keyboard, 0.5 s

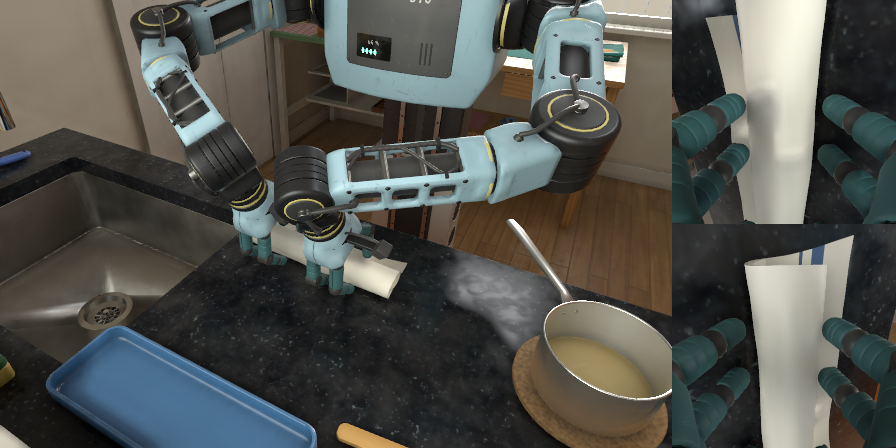R -87 455 593, 24 88 40, 47 -47 75, 46, tips 19 -31 132, 19 31 131, -19 31 131, -19 -32 131. L 19 455 528, 25 88 40, -46 47 -75, 46, tips 19 31 131, 19 -31 131, -19 -32 131, -19 32 131. Base. Camera 485, 0 58 81, 100 -1 0

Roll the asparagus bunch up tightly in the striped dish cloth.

R> r1 k3 j2 x26 thumb 0 8 -3 index 0 -11 -3 middle 0 -11 -3 ring 0 11 -3 L> r1 k3 j2 x27 thumb 0 -7 -1 index 0 12 -3 middle 0 11 -2 ring 0 -11 -3
